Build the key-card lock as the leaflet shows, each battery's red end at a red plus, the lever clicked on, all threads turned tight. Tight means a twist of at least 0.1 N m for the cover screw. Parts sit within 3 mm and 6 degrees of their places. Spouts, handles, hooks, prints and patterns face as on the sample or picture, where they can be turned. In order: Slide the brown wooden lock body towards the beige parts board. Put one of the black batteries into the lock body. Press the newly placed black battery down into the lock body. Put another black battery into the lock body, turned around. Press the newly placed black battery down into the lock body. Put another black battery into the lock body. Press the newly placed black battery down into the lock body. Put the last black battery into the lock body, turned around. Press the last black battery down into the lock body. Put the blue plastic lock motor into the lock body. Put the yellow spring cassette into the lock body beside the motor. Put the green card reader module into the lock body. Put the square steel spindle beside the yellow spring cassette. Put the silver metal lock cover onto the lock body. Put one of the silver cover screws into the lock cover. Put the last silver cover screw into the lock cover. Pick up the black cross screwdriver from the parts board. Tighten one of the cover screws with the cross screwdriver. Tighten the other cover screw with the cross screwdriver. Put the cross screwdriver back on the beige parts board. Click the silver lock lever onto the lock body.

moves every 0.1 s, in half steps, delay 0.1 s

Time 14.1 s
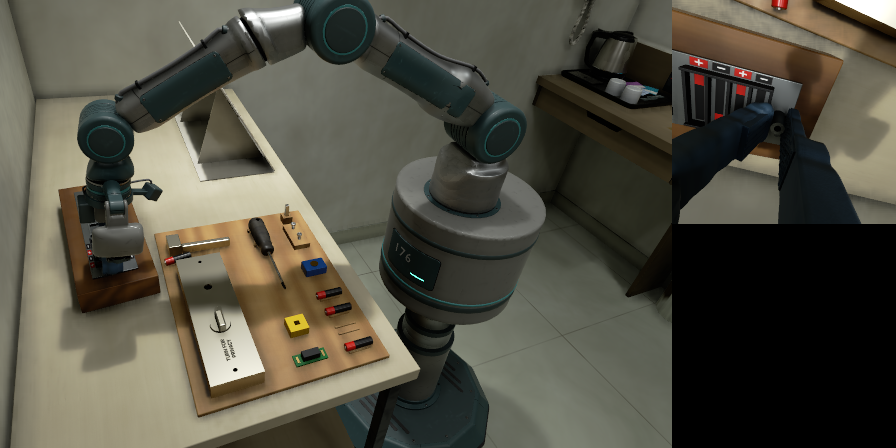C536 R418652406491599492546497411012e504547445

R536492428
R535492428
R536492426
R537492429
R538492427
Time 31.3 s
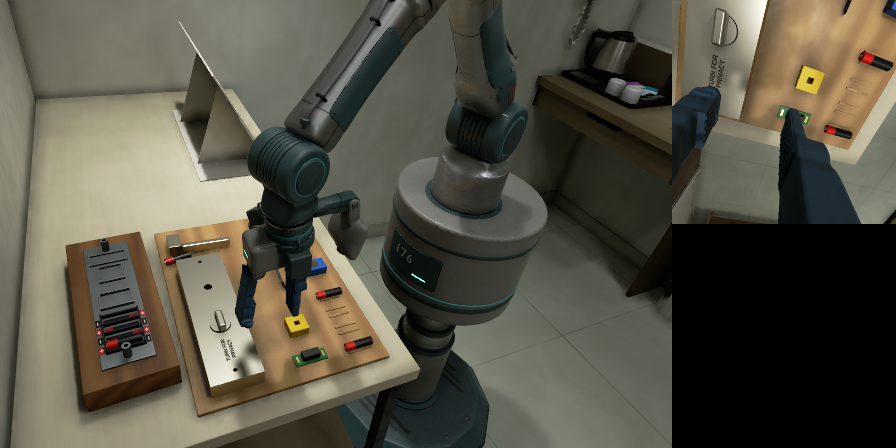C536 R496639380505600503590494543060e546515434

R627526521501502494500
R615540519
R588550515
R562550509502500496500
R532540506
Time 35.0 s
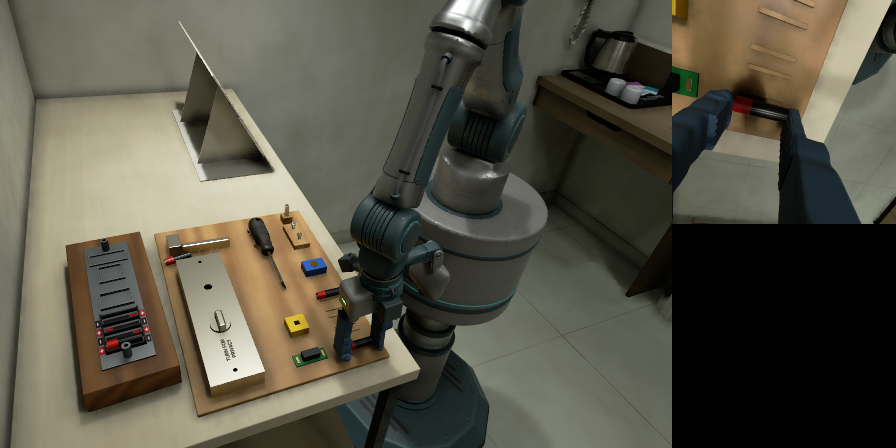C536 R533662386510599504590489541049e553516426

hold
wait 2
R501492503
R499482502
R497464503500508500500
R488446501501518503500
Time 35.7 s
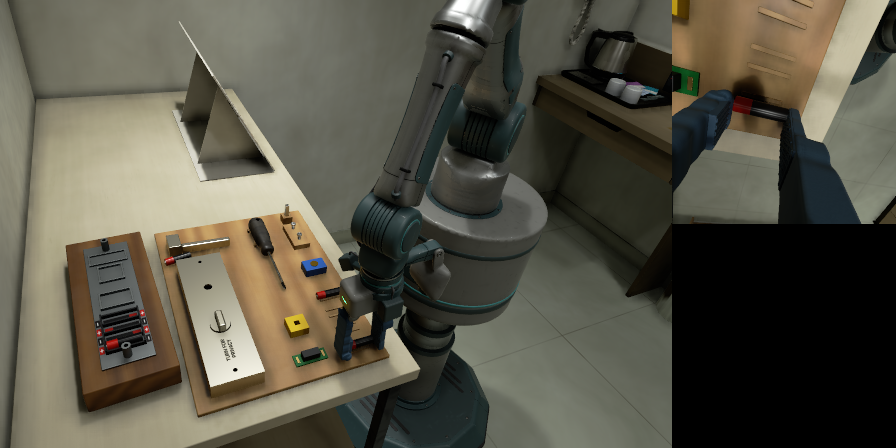C536 R533660386510599504590489541049e554516426

R476430500503532503500
R460424498502546505500
R443430495503558505500
R430442493503566507500
R420460492503570506500
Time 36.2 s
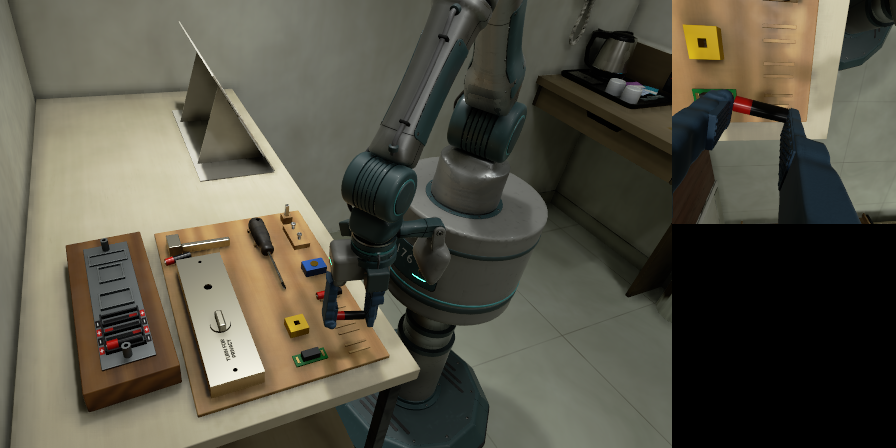C536 R525645385508600503599492511049e556509435

R414474491502572506500
R410486491501572506500
R408492490502572508500
R407494490501570508500
R406496490500570507500
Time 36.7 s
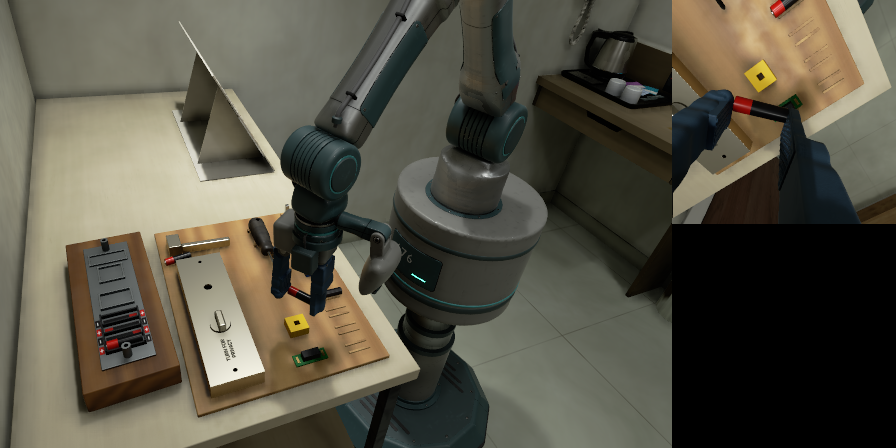C536 R506639382505600502589496455049e548513436

R404498490498572507500
R405498489497572506500
R405498489498572506500
R404496490499572506500
R404498489498572506500
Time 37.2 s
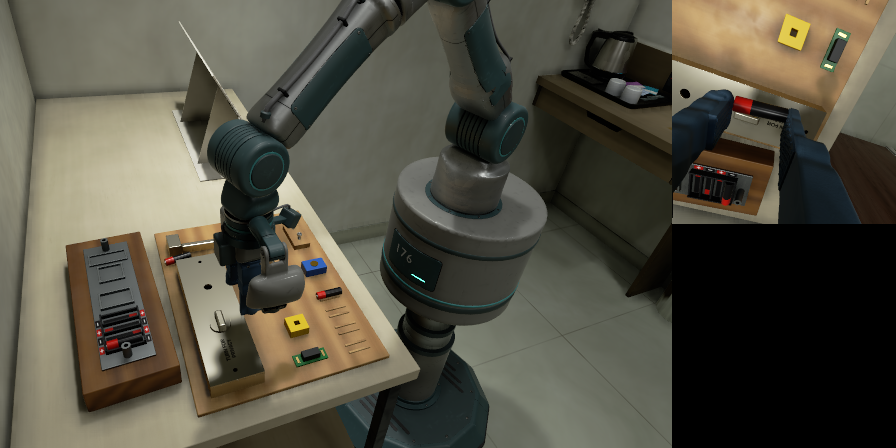C536 R479639378501600500540499408049e536521433

R405498489496570505500
R407498488495570505500
R406498489494572506500
R408500489494572505500
R411502490493572506500
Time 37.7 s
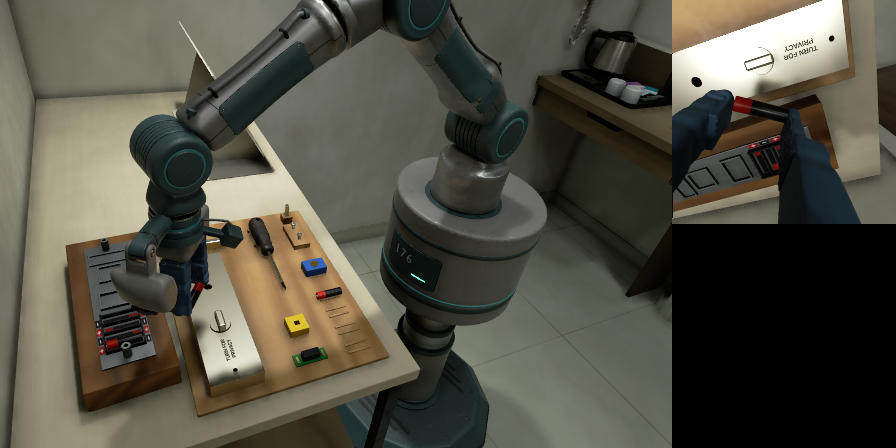C536 R457639375498600498484498401049e524533430

R417508490493570505500
R423512491493570504500
R434518492492566503500
R446524494493560504500
R466526496495544503500
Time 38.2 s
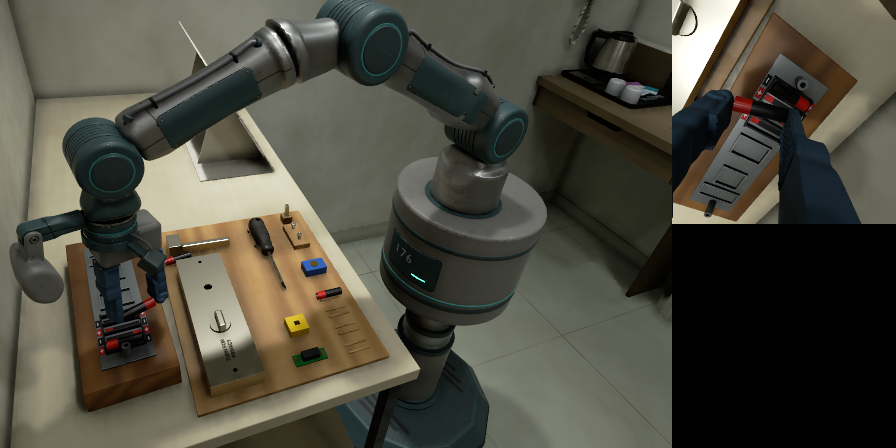C536 R433642372494600496426493434049e512549427

R480526498496530502500
R494518499499516502500
R500510500
R504504502
hold
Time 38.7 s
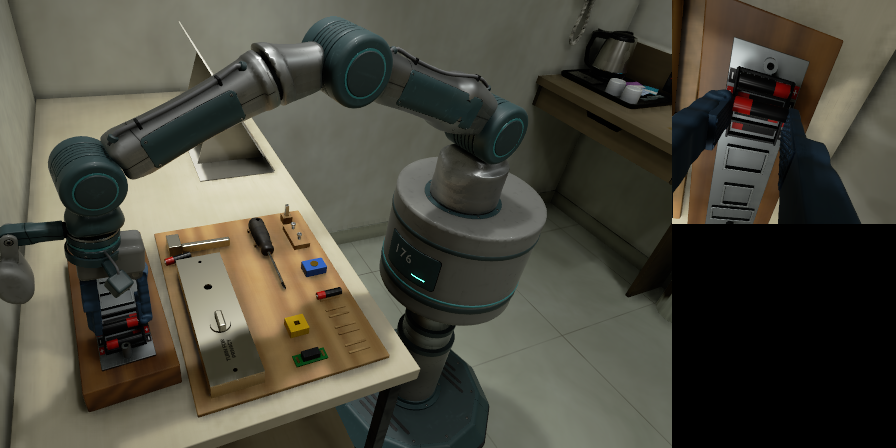C536 R428648371491600495412490454049e509556426

R502498501
hold
hold
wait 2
R504496500
hold
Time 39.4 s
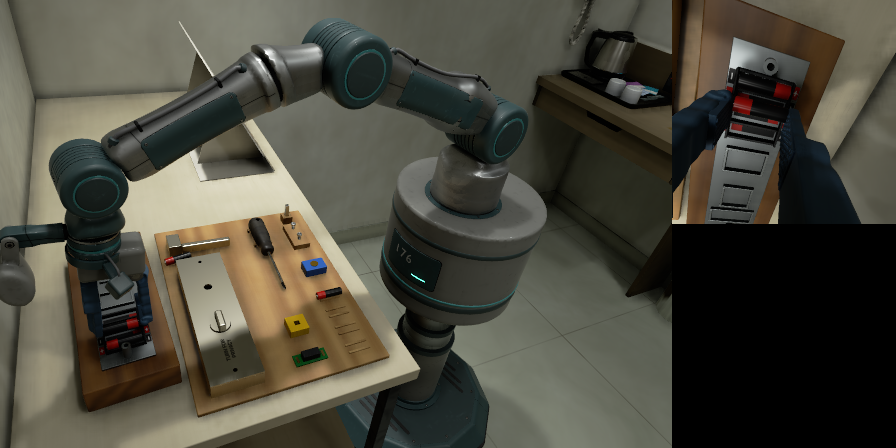C536 R428648371491600495412490454049e509556426

R504496500
R504496502
hold
hold
R501498503
R503500504497500501500
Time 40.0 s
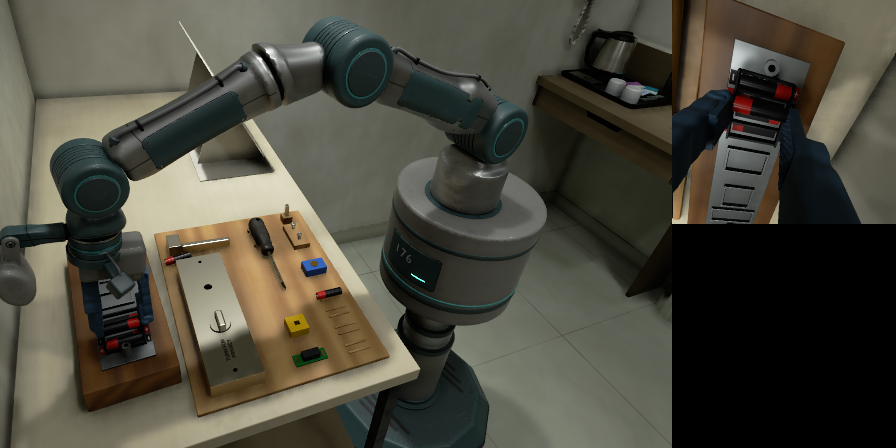C536 R428648371491600495412490454049e509556426

R503502504
R504504502
R502506501
R502506501
R502504501
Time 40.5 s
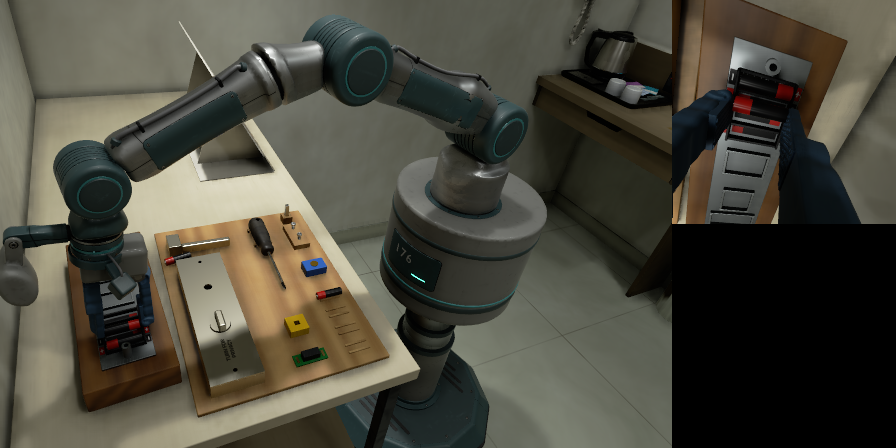C536 R428649372491599494412489454049e509555427

R504504502
hold
hold
R502502501500500500510
R502502501500500500508
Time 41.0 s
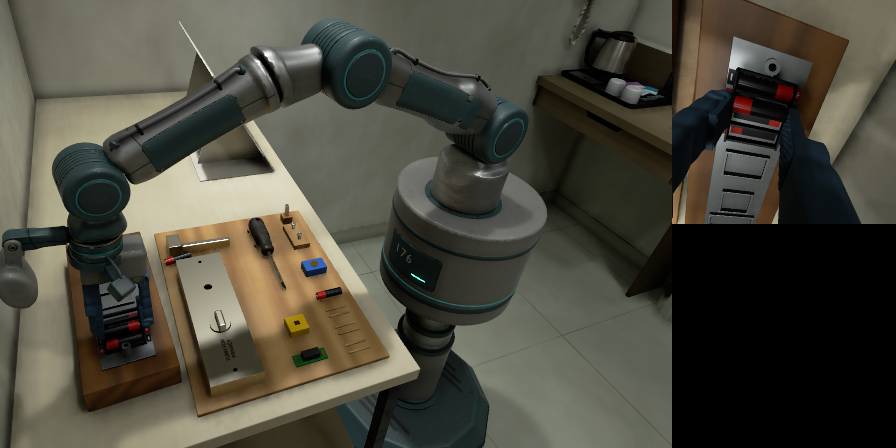C536 R428650372491599495412490454049e509556427

R502500501
R500498500
R502488501
R502476501
R506470501
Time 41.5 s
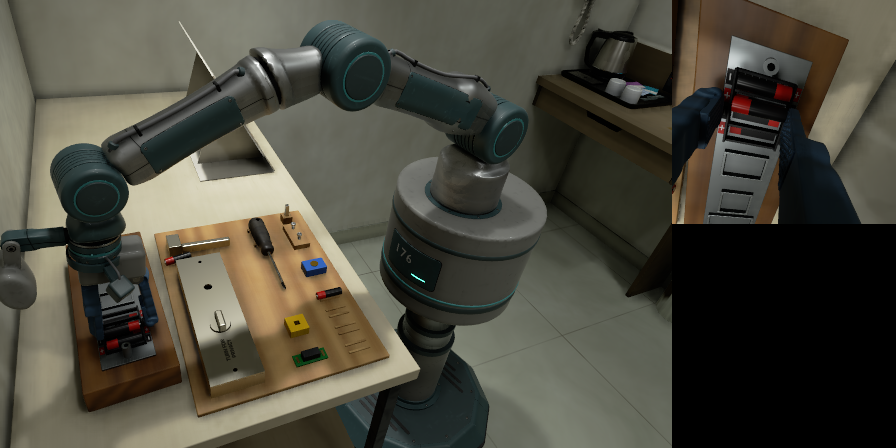C536 R428650371492600495412490454057e508557426

R510474503
R520484508
R530492516
R534500517
R528506515
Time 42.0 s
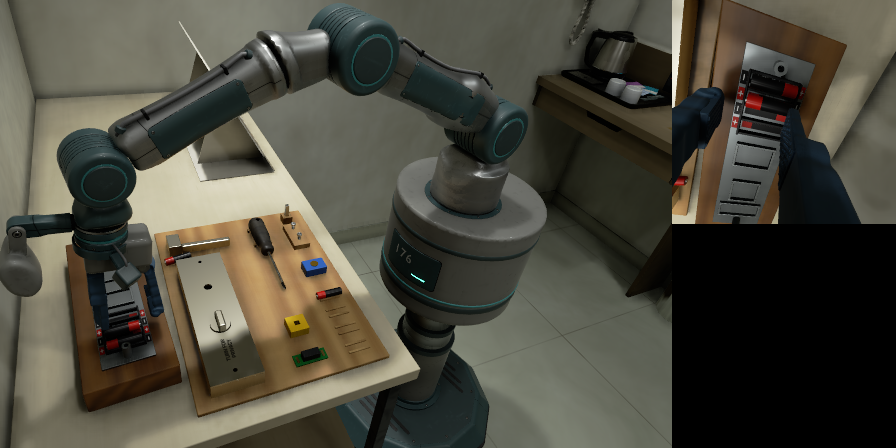C536 R431645373491599495412490454057e511550428

R516514508
R507518504
R502524501
R502526501
R502534501
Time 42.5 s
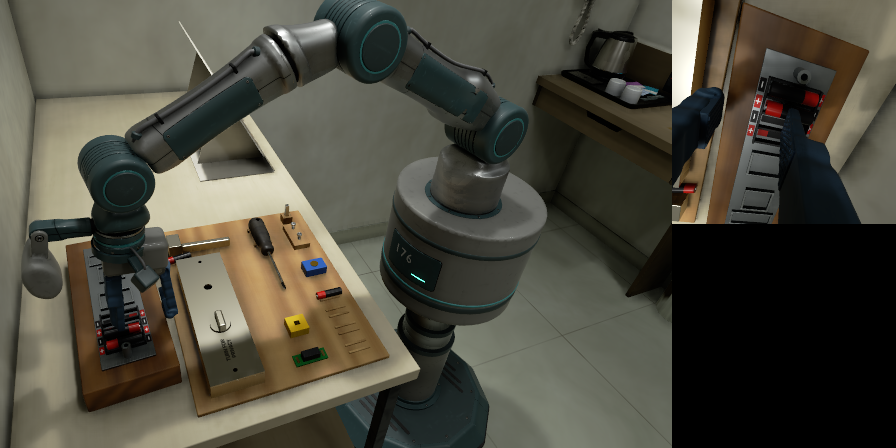C536 R434648375491599494412490454057e513547429

R504538502
R504540502
hold
hold
R504522502503502499503
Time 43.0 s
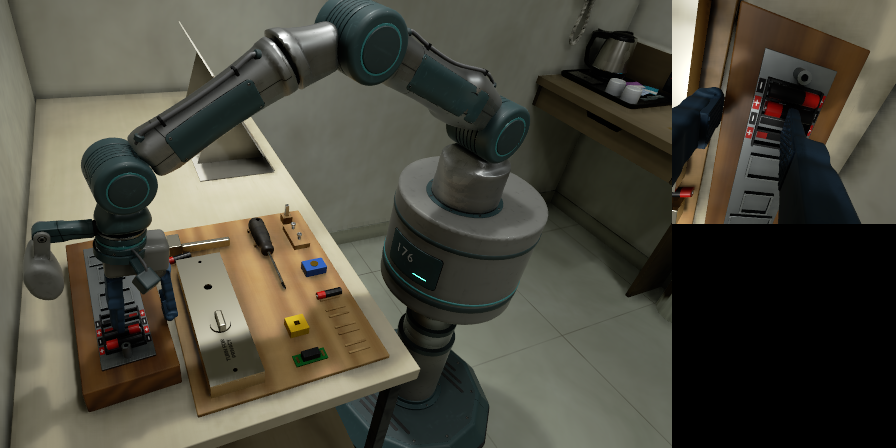C536 R434649375490599493412488454057e512548428

R504506502
R504498502503500499500
R504492502503498499500
R509478505503490499500
R514466507502482501500
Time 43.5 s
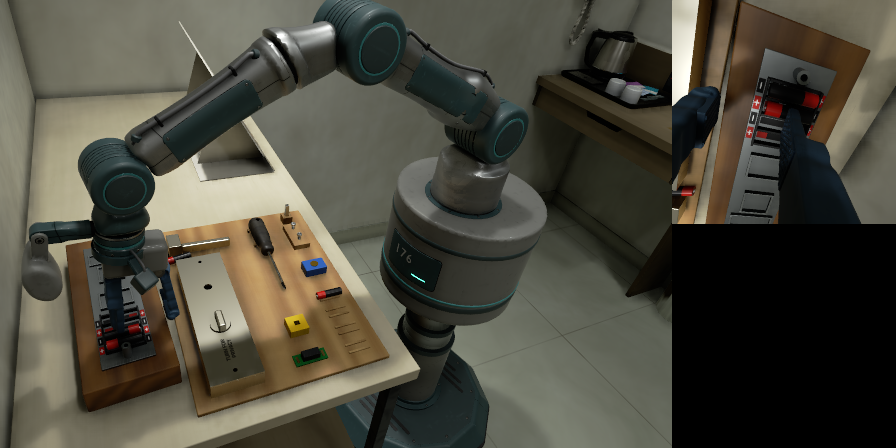C536 R434649375491599495412490454060e512548428

R525458513502466501500
R535462519505454499500
R548470526508442498500
R558478527507434498500
R566484533507430499500
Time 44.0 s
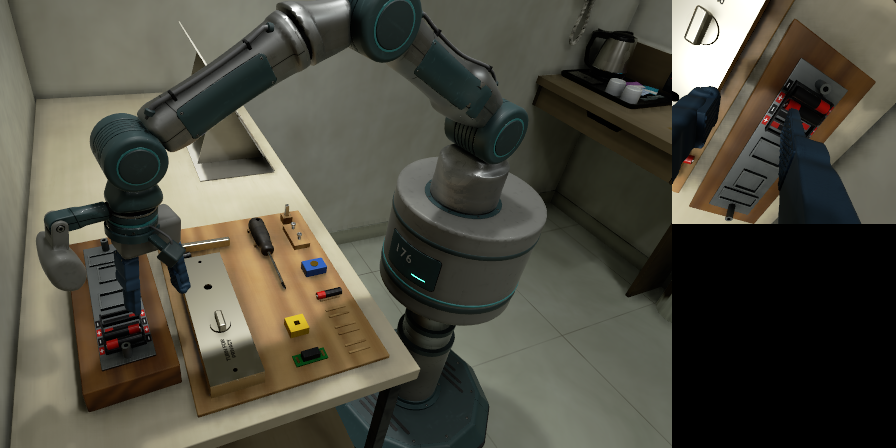C536 R441641378493600496431492428060e517538431

R569488535506430498500
R572492537505432497500
R574494536505432496500
R577496538505430496500
R577498538506430497500
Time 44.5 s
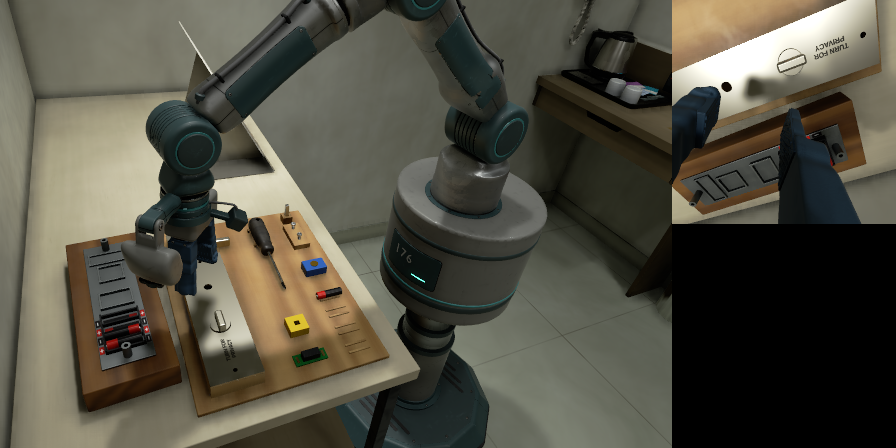C536 R458639387496600497485496401060e527525437

R577498540506430496500
R577498539505432494500
R578498538503432495500
R578498538502430494500
R579498539503430495500
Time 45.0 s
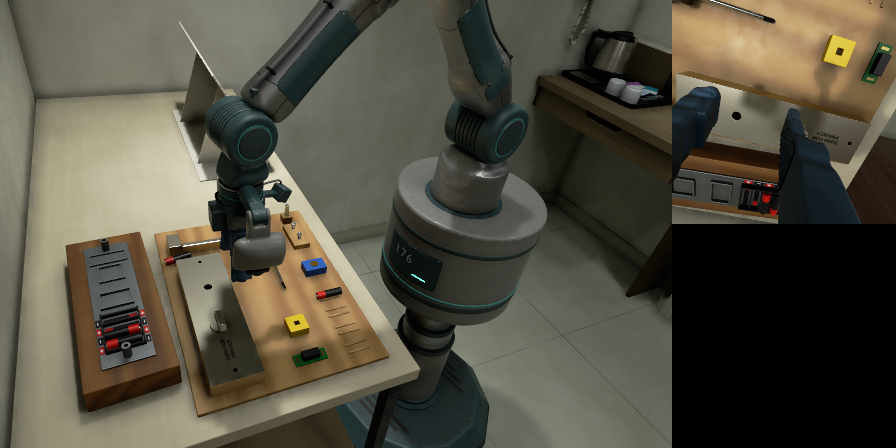C536 R477639397500600499545499410060e537515442

R577498539502430494500
R577498540501432496500
R576500539500432494500
R574502538501430494500
R572506536501430493500
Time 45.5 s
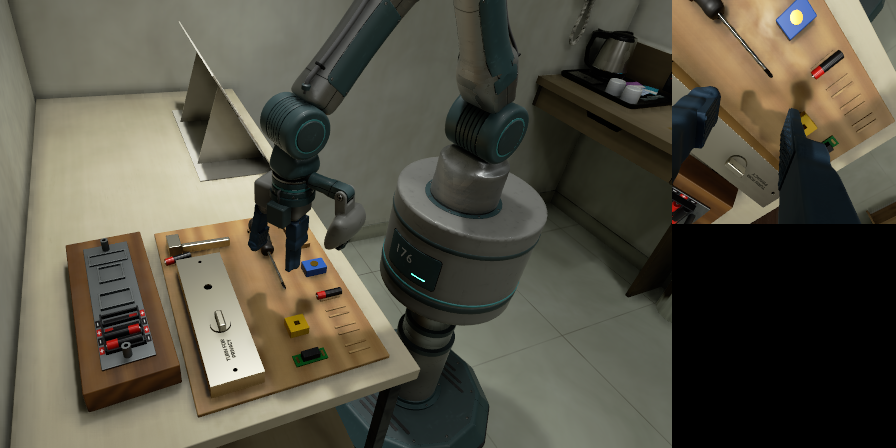C536 R496639406503600501588497452060e548507448

R569512535500430494500
R566520535498432492500
R560532531499434492500
R552540526498438492500
R538544518499448494500
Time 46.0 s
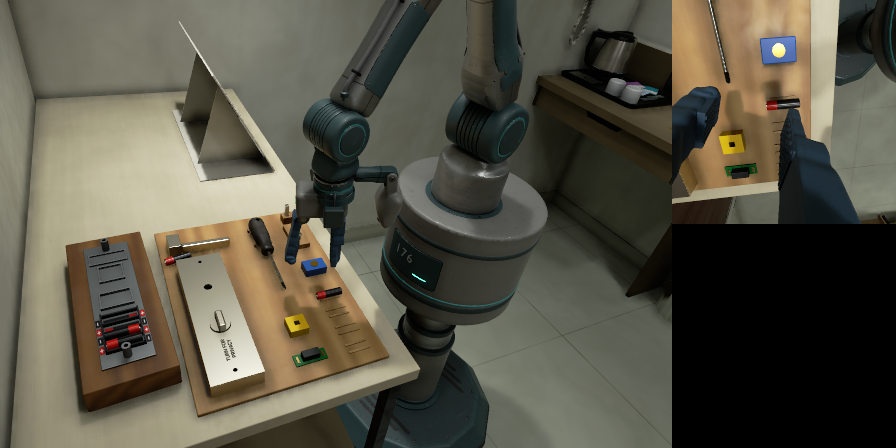C536 R513643415508600503599492511060e553504451

R526538514497460495500
R514528509499476497500
R509518506498490499500
R504506502500498500500
hold
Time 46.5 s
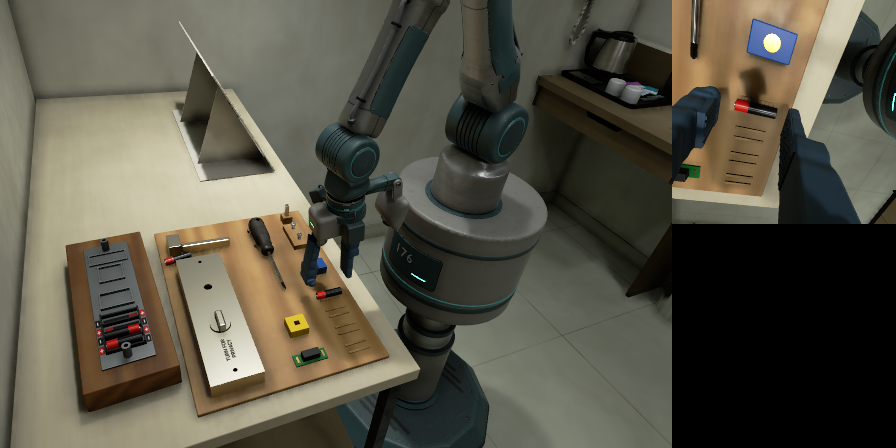C536 R519652418510599504591489541060e550507448

R500498500500500500500
hold
hold
R502504501
R502510501
R500522500
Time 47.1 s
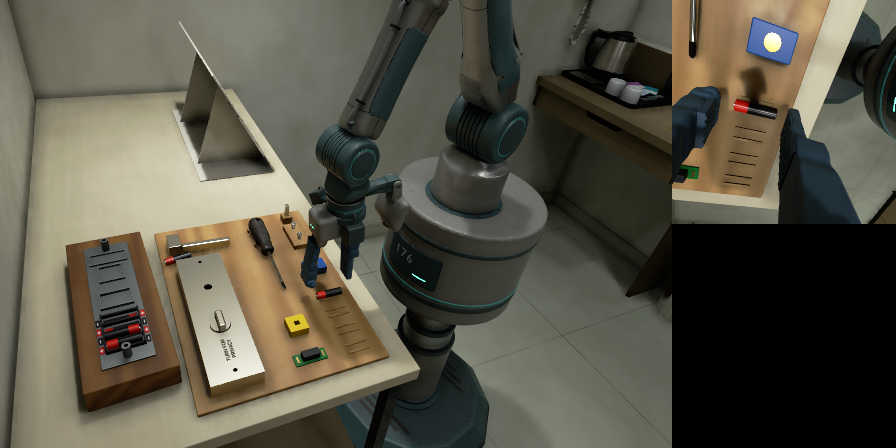C536 R519653418510599504591489541060e550507447

R500530500
R500532500
R500526500
R498516499
R498508499
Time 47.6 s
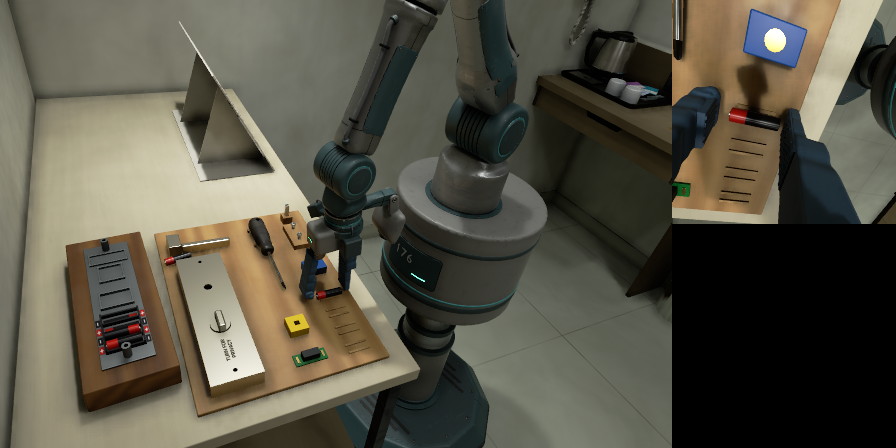C536 R519660418510599504590489541060e545511443

hold
hold
hold
R501498503500500500460
R501498503500500500460
R502498501500500500460
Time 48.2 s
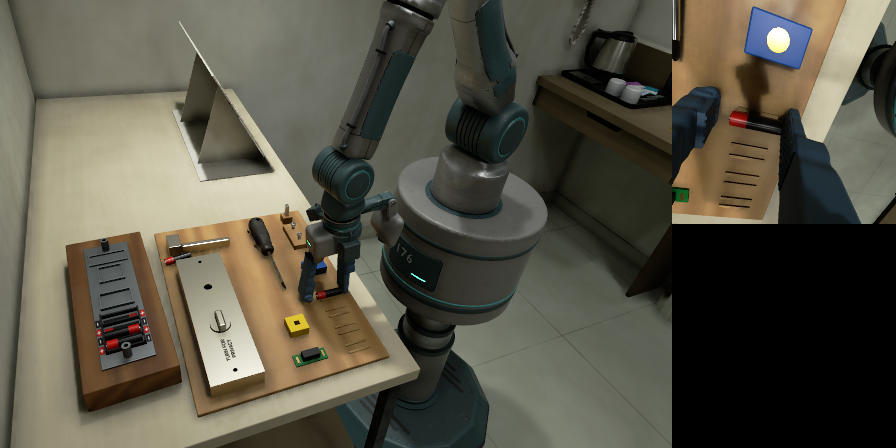C536 R518662418510599504591489541058e544512442

R502498501500500500490
R502498501500500500490
R502498501500500500490
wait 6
R500498500
hold
hold
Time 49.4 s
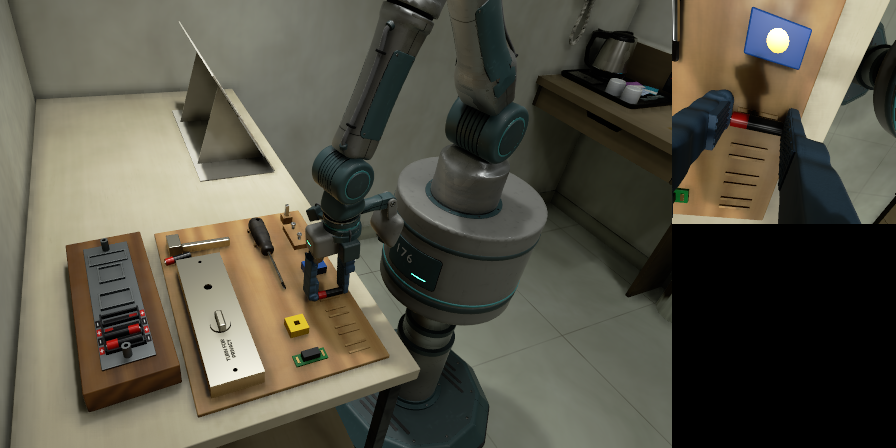C536 R518662418510599504591489541049e544512442

hold
R502494501
R502484501
R497466501
R490446498
R472428489
R452420480500498500500
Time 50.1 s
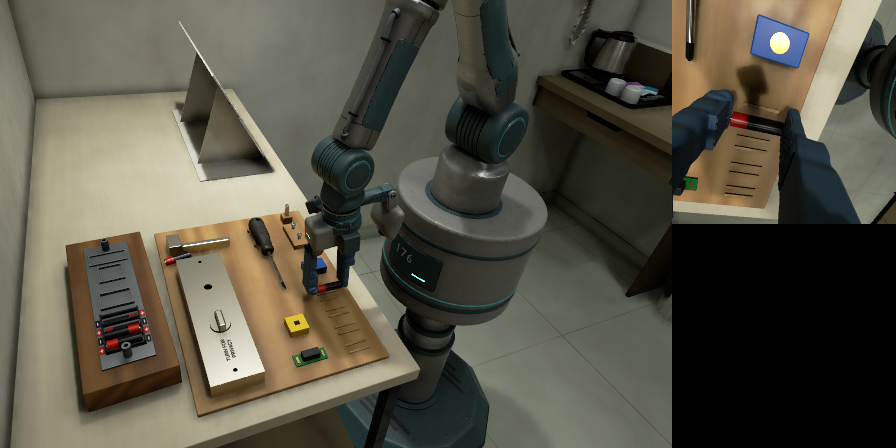C536 R517656417510599504591489541049e547509445

R426424469
R406438459
R388458451500498500500
R380478449
R377490447499498502500
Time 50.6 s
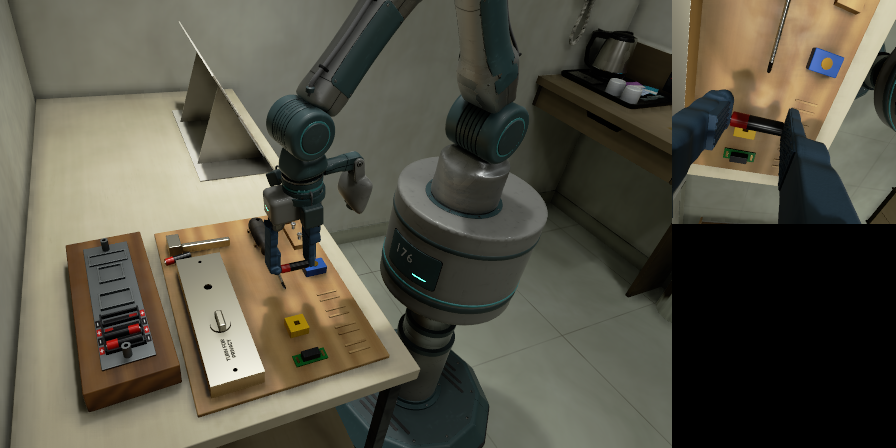C536 R498639409511599504590489542049e545509447

R375496447
R375498445498498504500
R376500445499498502500
R376504444499498502500
R377510447499498502500
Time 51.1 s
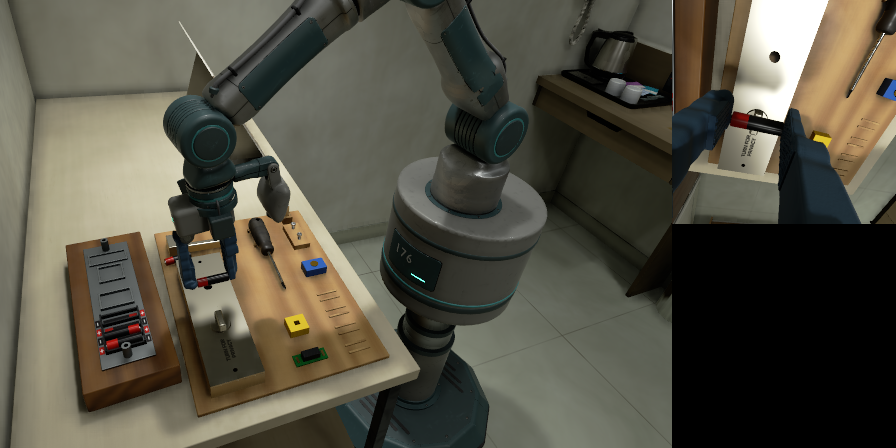C536 R466638394511599505589488544049e527525438

R388520452498498504500
R404528459498498504500
R430534470
R454534479
R480526490
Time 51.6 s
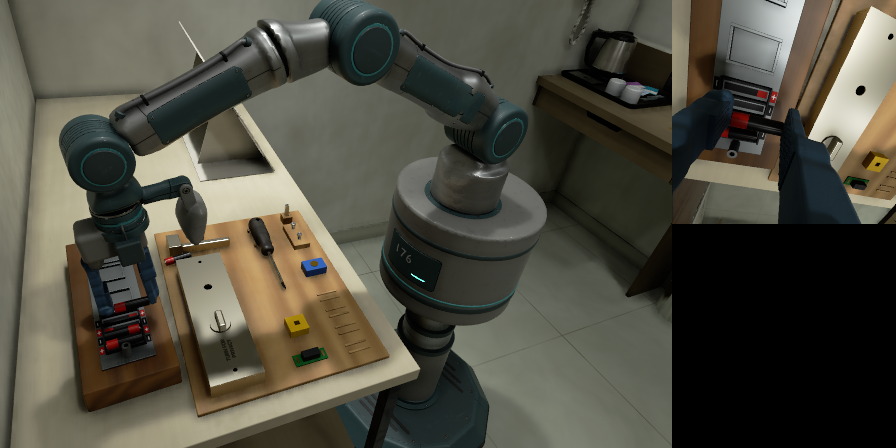C536 R440644383511599505588488545049e510551430

R495514497
R502504501
hold
hold
hold
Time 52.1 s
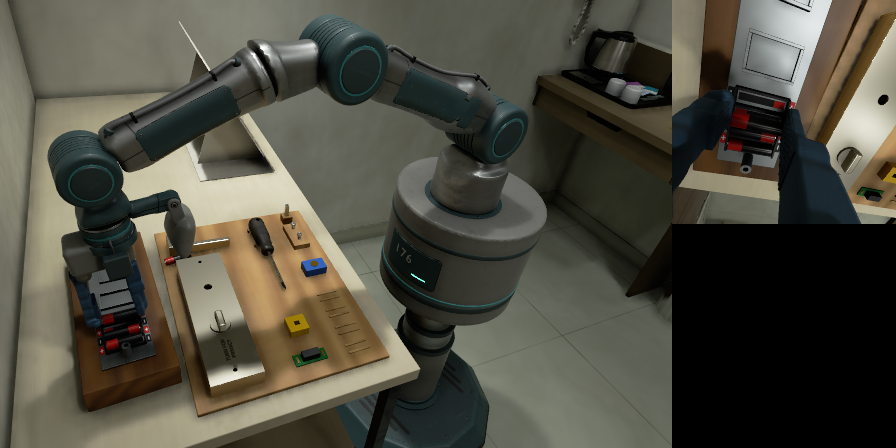C536 R437648382510599504588489546049e508556429

hold
R503498499
R504500497502500501500
R504502497
R504502500
R504504502
R504504502
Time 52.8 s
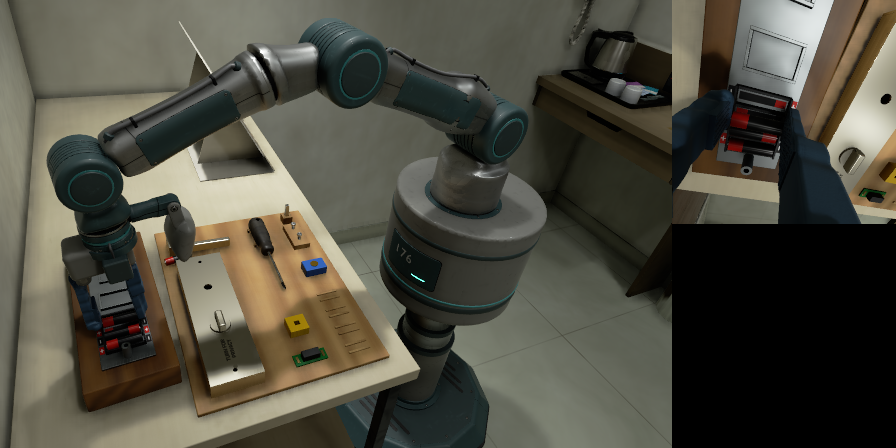C536 R437649381510599505588489545049e508557428

R502504501
R502504501
hold
hold
hold
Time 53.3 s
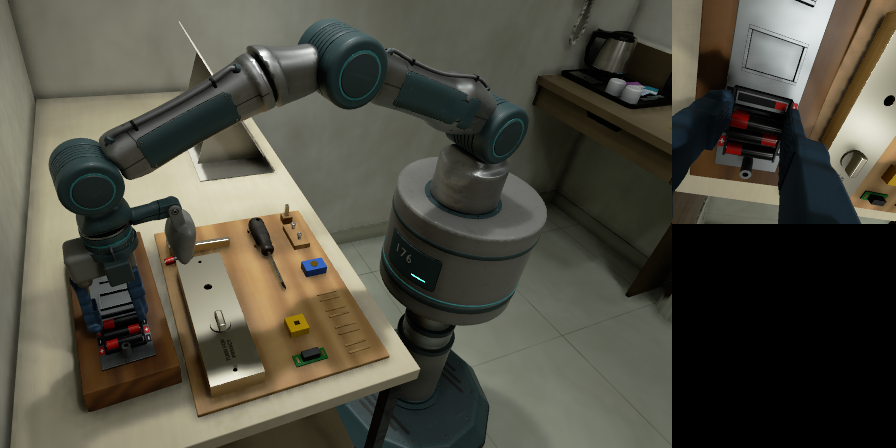C536 R437650381509599505588490545049e507557428

R504500502501500498510
R504498502501500498508
R505498503
R505496503
R504486502
R504478502
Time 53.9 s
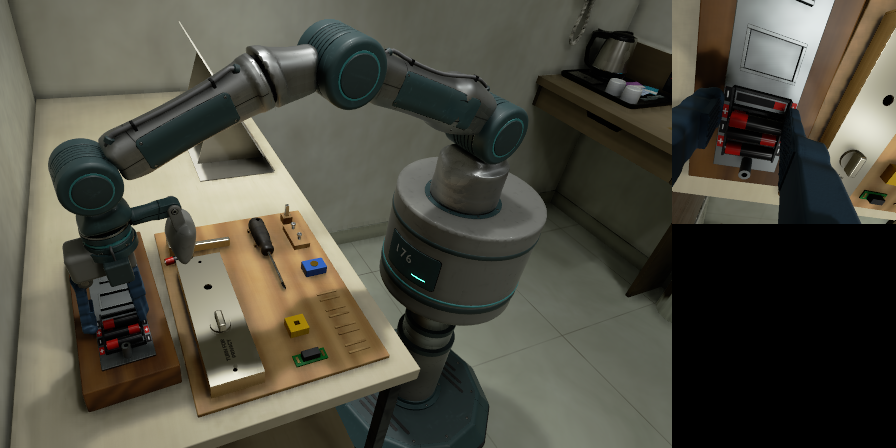C536 R437650381510599505588489545057e507557428

R500474500499500502500
R496476498
R484484492496500507500
R475494487495500511500
R471500486495500511500
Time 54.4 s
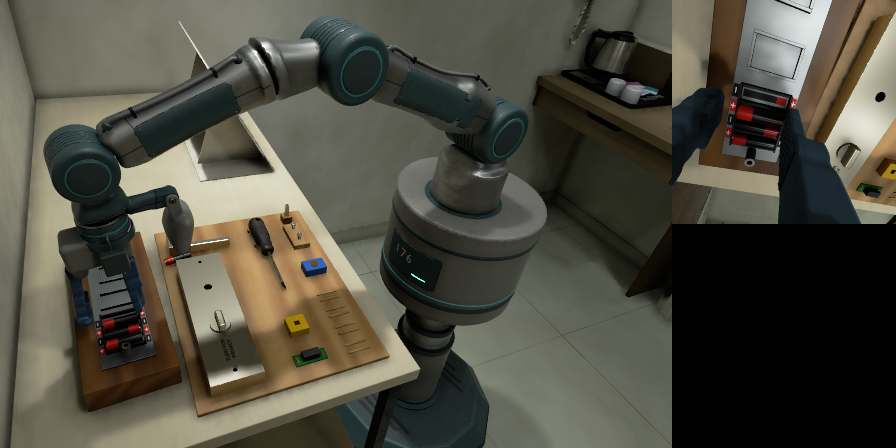C536 R436645380508600504589491546057e508556428

R477506488495500509500
R488514494
R498518499
R503522499
R504528500
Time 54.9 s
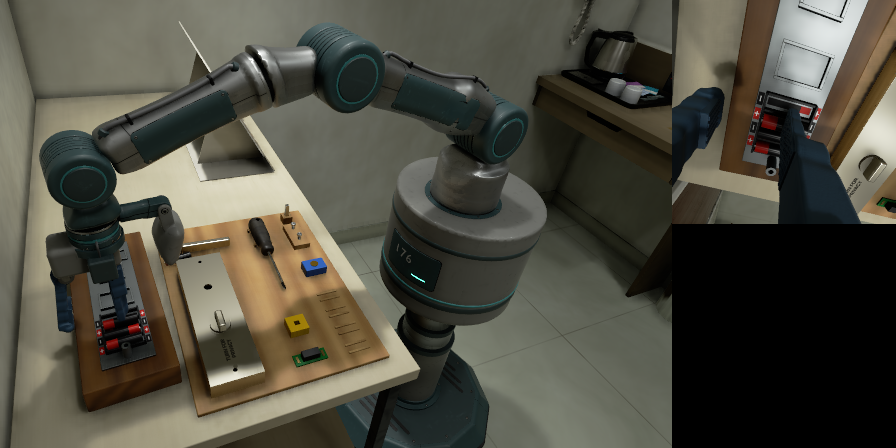C536 R431648378502600501589498546057e507558428

R504536502
R504538502
R504540502
hold
hold
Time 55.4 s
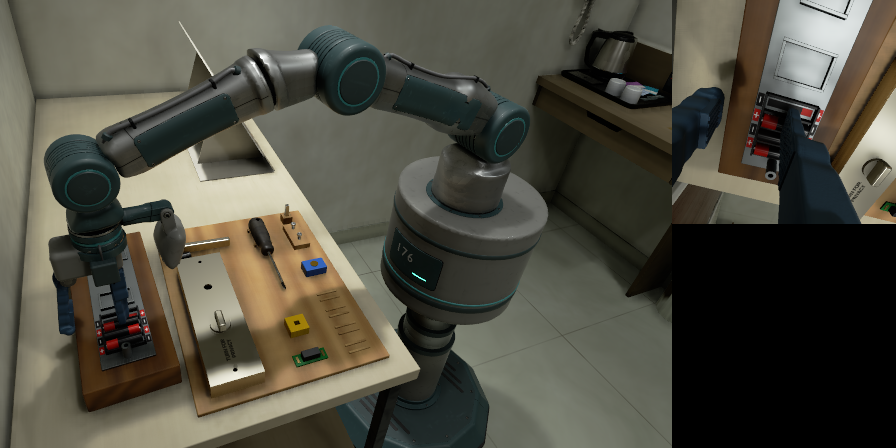C536 R431649378501600500589499546057e506560427

R504524502503500499503
R504508502
R504500502
R503492504
R504476509
